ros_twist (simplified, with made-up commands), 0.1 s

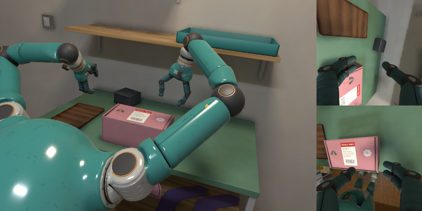R 542 -129 240, 1 26 -97, 18 -95 -25, 64, tips 0 -41 146, 12 40 147, -12 40 147. L 481 220 237, 73 16 -66, 65 13 75, 59, tips 0 39 145, 12 -38 147, -12 -37 147. Base. Camera -338 -497 595, 83 40 -38, 46 -88 9

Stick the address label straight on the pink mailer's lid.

finished: true
